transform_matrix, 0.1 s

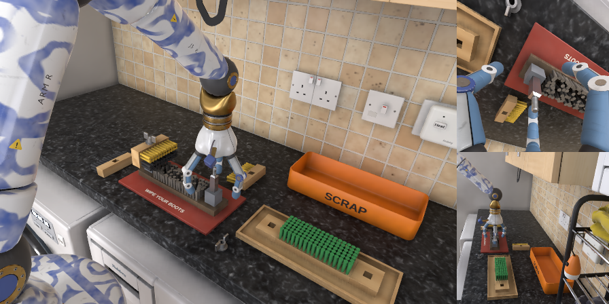R 508 13 82, 0 -1 -100, 0 100 -1, 98, tips 0 -57 147, 49 28 147, -49 29 147. Base. Camera 25 -342 526, 71 48 -51, 59 -81 6
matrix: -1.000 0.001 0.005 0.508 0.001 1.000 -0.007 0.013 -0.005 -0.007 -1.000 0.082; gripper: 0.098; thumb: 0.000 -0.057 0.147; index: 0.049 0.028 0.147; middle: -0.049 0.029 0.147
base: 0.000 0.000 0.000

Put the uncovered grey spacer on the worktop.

matrix: -1.000 0.001 0.000 0.509 0.001 1.000 0.003 0.014 0.000 0.003 -1.000 0.070; gripper: 0.079; thumb: 0.000 -0.050 0.147; index: 0.039 0.022 0.147; middle: -0.039 0.023 0.147
